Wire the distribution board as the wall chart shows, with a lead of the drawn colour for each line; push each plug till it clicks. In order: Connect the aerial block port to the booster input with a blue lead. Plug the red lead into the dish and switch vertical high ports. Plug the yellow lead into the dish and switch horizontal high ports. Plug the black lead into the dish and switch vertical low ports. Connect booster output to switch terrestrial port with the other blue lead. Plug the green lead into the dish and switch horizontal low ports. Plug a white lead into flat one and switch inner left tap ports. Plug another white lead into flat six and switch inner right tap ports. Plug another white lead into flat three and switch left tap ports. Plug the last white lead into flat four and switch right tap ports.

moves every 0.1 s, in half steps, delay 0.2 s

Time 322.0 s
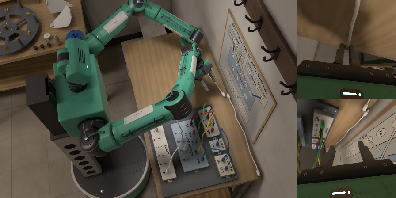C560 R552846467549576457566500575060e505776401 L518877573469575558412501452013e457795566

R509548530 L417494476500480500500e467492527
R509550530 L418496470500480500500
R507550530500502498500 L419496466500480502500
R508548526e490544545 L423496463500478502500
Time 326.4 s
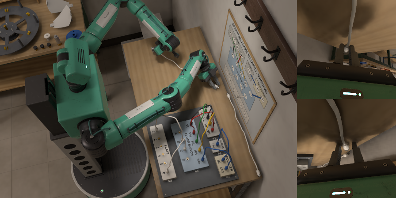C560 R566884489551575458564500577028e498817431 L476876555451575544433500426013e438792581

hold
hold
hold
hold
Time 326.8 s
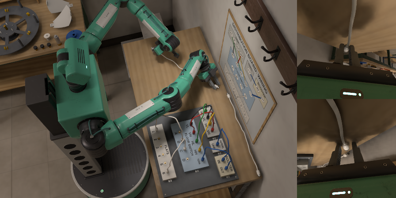C560 R566884489551575458564500577028e498817431 L476876555451575544433500426013e438792581

hold
hold
R496506497502500502472
hold
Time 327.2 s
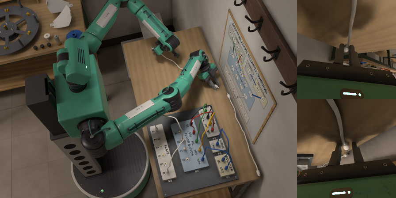C560 R566884489551575458564500577028e498817431 L476876555451575544433500426013e438792581

hold
hold
R495500495501500504500 L498492498499500496500
R489488494508500512500 L498480498493500491500
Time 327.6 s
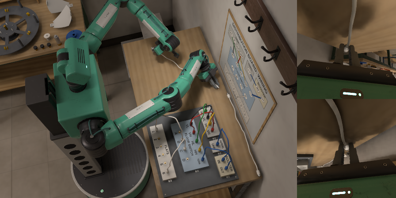C560 R566884489551575459564499577013e498816431 L476876555451575544433500426013e438792581

R483470491513500516500 L498468498486500485500
R481448491515500517500 L496462497485500483500
R481432491517500519500 L497458495485500481500
R484420489517502519500 L499458496483500483500
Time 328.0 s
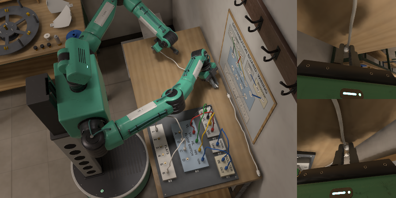C560 R564880488544582464563500577013e501813426 L477872555457582538433500426013e433790584

R487416484519502519500 L501454496481500483500e448490520
R488420478521502520500 L501448492481500481500e446490519
R485422471525502520500 L503438482479500478500e444494519
R482426464527504521500 L502432474477500478500e449498516
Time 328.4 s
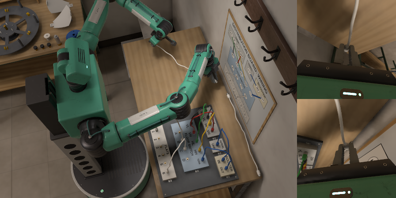C560 R561863486531592476564498577013e506803415 L477862555470592526433499426013e420788590

R477428456529506519500 L505430468475502478500e453498512
R467432446529506519500 L506432463475502478500e462496508
R457432440528508517500e510484392 L507432459477502480500
R452436439528510517500e504488393 L508434455479502482500
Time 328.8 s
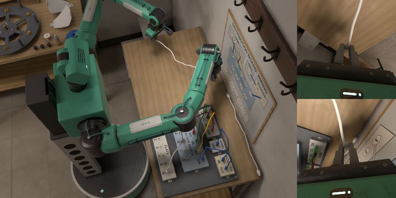C560 R556847478517598495567492574013e511796396 L478847549487599509432498427013e408787593

R448440436526510517500e499496396 L508440453479502482500
R446444434524512512500e493500395 L510444451480504484500
R444446434525514510500e486502392 L510448451480504484500
R442450433525514510500 L511450447482504485500
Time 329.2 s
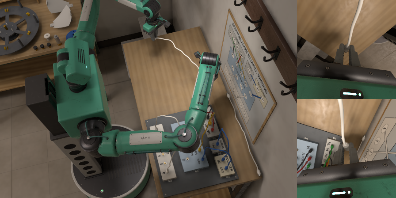C560 R546833464506599515573485566013e512793371 L480833539501600493430496428013e402786594

R442452433522514512500 L510452443482504487500
R443458431522516512500 L513456435482504487500
R441464431522518512500 L516462428482506485500
R439474429522518512500e454516399 L516472416482506485500e528482489
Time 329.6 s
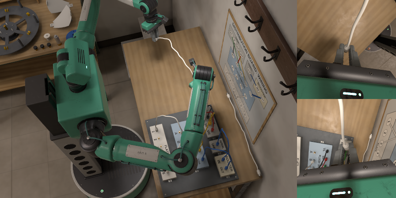C560 R533822450501595533581480555013e508793347 L483822527512597479427494432013e402784594

R437482426524520512500 L518482406482506485500e535480486
R437488426524524512500 L519488400482506485500e543484485
R439494427522524512500 L521492398480508484500e547488484
R439498429520524512500 L521496400480508484500e550490480
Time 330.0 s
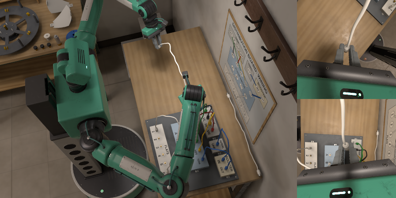C560 R520816434500587549590478538013e498797324 L487817508521591466424494436013e408780591

R440498433520524512500 L521496402482508485500e555490477
R446496438518524511500 L521496400484508485500e560486472
R452496447516524511500 L518496404486506487500e560484468
R462498459512520510500 L517498412488506490500e559486465
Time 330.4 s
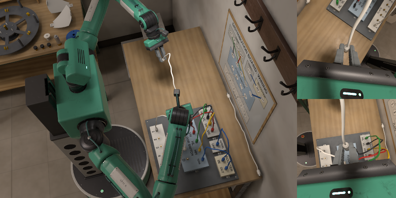C560 R507816418504578562597482516013e480803302 L492816486529583452419494441013e419777587

R474498471509514508500 L513498433491504490500
R488498488506508503500 L507498469495502495500
hold
hold
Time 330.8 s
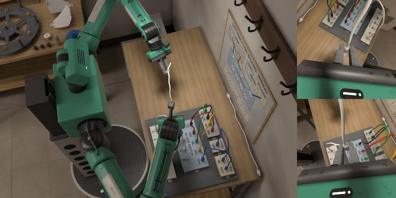C560 R500815410508573568599487501013e464805291 L496816468532577445417496445013e431773579

hold
hold
hold
R498500502
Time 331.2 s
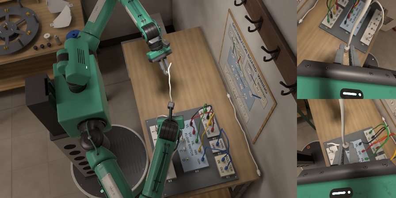C560 R500815410508572568599487501013e463806290 L496816469532577444416495445013e432774579

L497500504
hold
hold
L496498499
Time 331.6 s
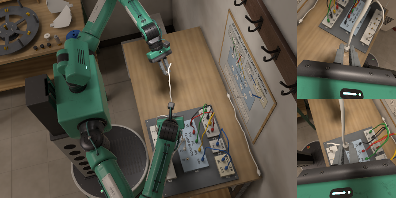C560 R500816410508572569599487501013e463806290 L496816469532577445416495445013e431774579

hold
hold
B498502496
B491507483
